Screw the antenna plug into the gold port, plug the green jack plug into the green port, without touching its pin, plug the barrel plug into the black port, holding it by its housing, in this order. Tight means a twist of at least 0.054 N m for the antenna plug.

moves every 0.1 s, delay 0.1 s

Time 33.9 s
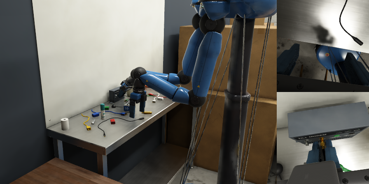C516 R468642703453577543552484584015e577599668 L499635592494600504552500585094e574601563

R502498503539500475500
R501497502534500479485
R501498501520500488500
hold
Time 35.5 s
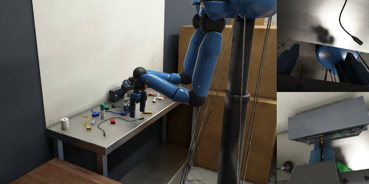C516 R468641702436575516550524583008e580600670 L500635592493600504552500585094e574601563

R499500497468501519500
R499500497469501518500
R499500497470501517500
R499500499477501513510
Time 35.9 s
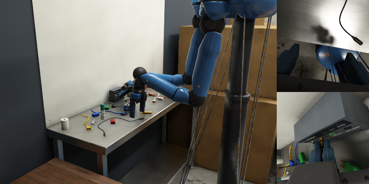C516 R467641701416552484535573558008e586600672 L500635592493600504552500585094e574601563

R500500500490501505507
R500501500498501500500
hold
R500501500506500495500
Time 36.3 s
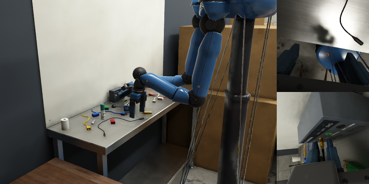C516 R467641700412542477529584546018e585600673 L499635592494600504552500585094e574601563

R501502500518500488500
R502502501527500483500
R502501502531500481500
R501501503532500480500
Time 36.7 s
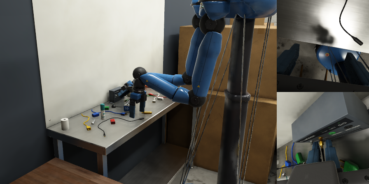C516 R467642701423563493542559568015e585601671 L499635592494600504552500585094e574601563

R501501504533500479500
R502501504535500478500
R502500504538500477500
R502500504540500475500
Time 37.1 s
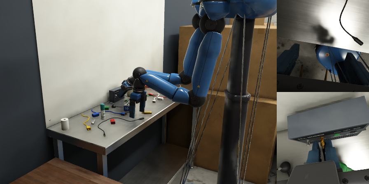C516 R468642702446578531552502585015e579600669 L499635592494600504552500585094e574601563

R502499504541500474500
R502498503539500475500
R502497502534500479485
R501498501520500488500
